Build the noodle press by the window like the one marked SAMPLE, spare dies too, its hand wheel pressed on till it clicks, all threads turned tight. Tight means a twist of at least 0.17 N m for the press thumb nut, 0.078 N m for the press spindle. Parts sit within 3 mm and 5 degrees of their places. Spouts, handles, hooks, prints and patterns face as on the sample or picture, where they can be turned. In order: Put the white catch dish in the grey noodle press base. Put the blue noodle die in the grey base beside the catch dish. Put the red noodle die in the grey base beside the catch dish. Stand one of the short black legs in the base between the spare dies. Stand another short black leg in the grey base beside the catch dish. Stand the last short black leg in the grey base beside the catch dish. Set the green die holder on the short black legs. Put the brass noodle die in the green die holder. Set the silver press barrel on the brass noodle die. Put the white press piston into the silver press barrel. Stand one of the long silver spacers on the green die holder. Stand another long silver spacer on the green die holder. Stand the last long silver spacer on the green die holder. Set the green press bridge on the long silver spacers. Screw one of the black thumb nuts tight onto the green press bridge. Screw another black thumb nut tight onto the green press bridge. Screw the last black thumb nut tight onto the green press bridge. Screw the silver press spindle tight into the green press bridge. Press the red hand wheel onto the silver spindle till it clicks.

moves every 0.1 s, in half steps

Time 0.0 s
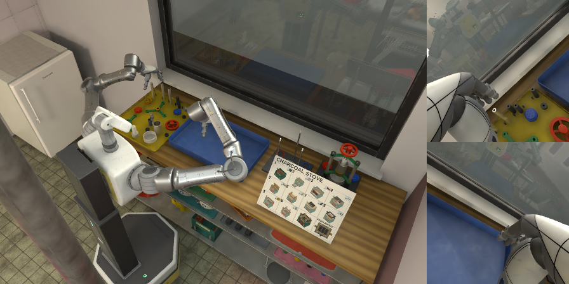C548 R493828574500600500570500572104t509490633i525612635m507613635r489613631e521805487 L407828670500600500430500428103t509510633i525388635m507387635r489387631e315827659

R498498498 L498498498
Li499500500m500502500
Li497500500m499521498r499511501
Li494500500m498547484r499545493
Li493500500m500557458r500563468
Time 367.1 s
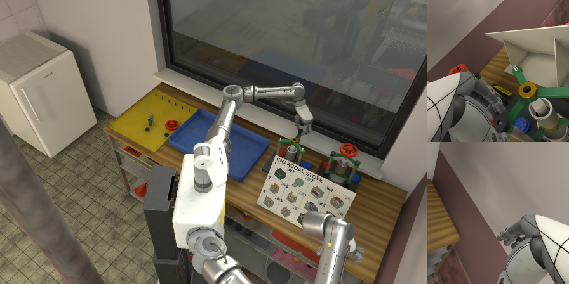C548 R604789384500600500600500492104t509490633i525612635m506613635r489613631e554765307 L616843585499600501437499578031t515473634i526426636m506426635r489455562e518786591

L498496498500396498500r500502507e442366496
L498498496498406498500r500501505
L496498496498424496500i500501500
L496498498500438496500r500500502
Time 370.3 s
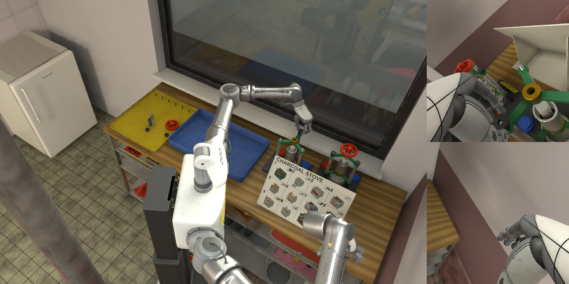C548 R604789384500600500600500492104t509490633i525612635m506613635r489613631e554766307 L617843585502600500444501583020t516467634i526430635m507432635r489454560e519790590

L497496494502606502500t500491497i499507498m500505498
L497496494502588502500t500496499i500502499m500502499
L496496496502564504500t500499500i500499500m500499500
L496496496502536504500t500499500i500498501
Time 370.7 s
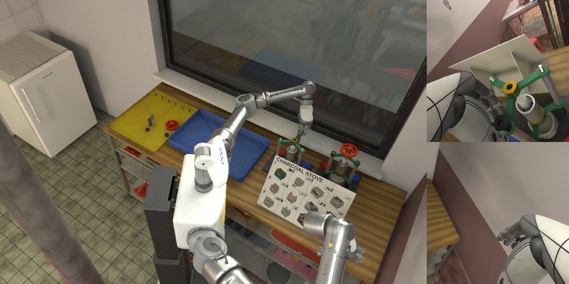C548 R604789384500600500600500492104t509490633i525612635m506613635r489613631e554766307 L617843585501600499503501600022t515470634i526431635m507432635r489454560e539798583

Lt500499499i500498500m500498500
Lt500499499i500498500m500498500
L496496500t500500499i500497500m500496501
L496496500502498500500t500501499i500497500
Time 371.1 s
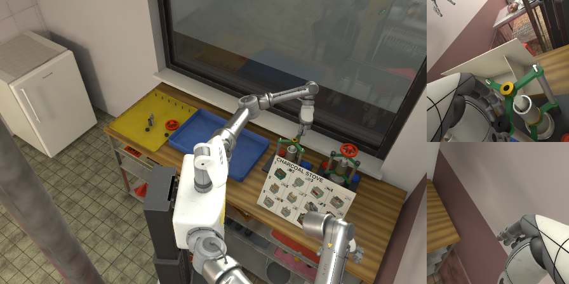C548 R604789384500600500600500492104t509490633i525612635m506613635r489613631e554766307 L617843585500600499509501600026t515472634i526428635m507429635r489454560e541798582

L496496498502482500500t500501500e485490508
L496498498502458500500m500499500
L494498499500428500500i500499500
L494496501500404500500t500499500
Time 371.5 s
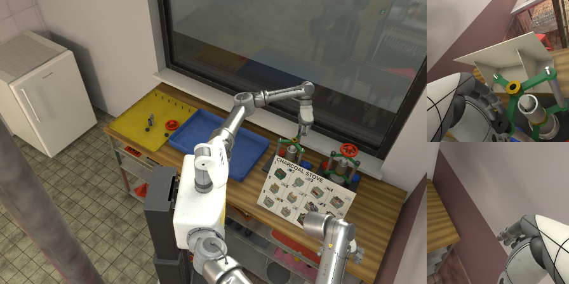C548 R604789384500600500600500492104t509490633i525612635m506613635r489613631e554766307 L617843585500600500481500598030t515473634i526426635m507427635r489454560e532795586

L494496501500394500500r500500501
L496496500498392498500m500499500r500502505
L498496498500396496500t500501500r500503507
L498496498500402496500m500501500r500502509e459356489
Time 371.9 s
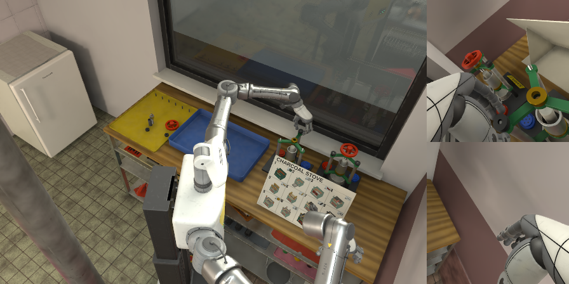C548 R604789384500600500600500492104t509490633i525612635m506613635r489613631e554766307 L616843586499600501418499557030t515472634i526425635m507426635r489456565e512779591

L498496496498414498500t500498501i500504500m500504500r500501507
L497498494498432498500t500497501i500505500m500505500
L497498494500470496500t501496500i500505500m500504500
L496498498500516498500t500498500i499501500m500501500
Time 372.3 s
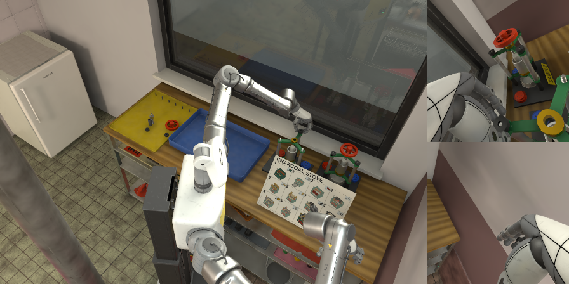C548 R604789384500600500600500492104t509490633i525612635m506613635r489613631e554766307 L617843585499600500401499515024t515471635i526430635m507431635r489457571e512756586

L496498502500556500500t501493498i499502499m500503499r500500499e491608531
L496498502500584500500t501488497i499504499m500505498r500500497
L496498500498600500500t501485496i499506498m500506497
L498498496498608500500t501488497i499507498r500500497
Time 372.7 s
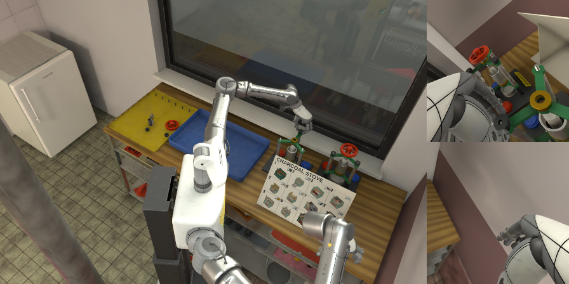C548 R604789384500600500600500492104t509490633i525612635m506613635r489613631e554766307 L616843586500600500422500562020t516467634i526430635m507431635r489457569e513781591

L499498494500612500500t500489497i499509498m500508497r500500497
L499498494502610500500t500489497r500500497
L497496494502598502500t500494499i499504499m500504499r500500499
L497496494500578502500t500499500i500499500m500499500r500500502
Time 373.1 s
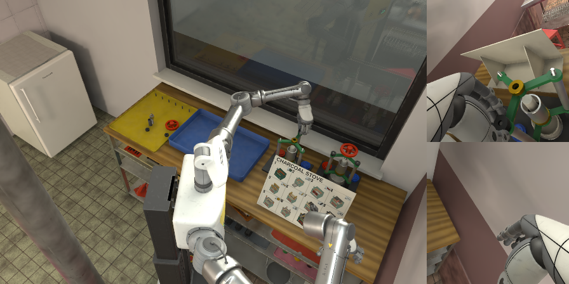C548 R604789384500600500600500492104t509490633i525612635m506613635r489613631e554766307 L617843585501600500487500599020t515468634i526432635m507432635r489457566e534797586

Lt500499500i500498500
L496498498502490502500t500499499i500498500m500498500
L494498497502446502500t500499499i500498500m500498500e451484523
L494498499500414502500t500500499i500498500m500498500
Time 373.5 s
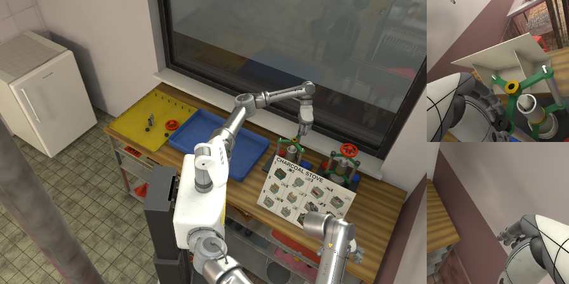C548 R604789384500600500600500492104t509490633i525612635m506613635r489613631e554766307 L617843585500600500486500599024t515470634i525429635m507430635r489457568e534796586

L494496499500398500500t500501500i500498500m500497500
L494494499500392498500
L496494498500392498500i500499500m500498500r500500501
L498496498500394498500t500501500i500499500m500498500r500500502
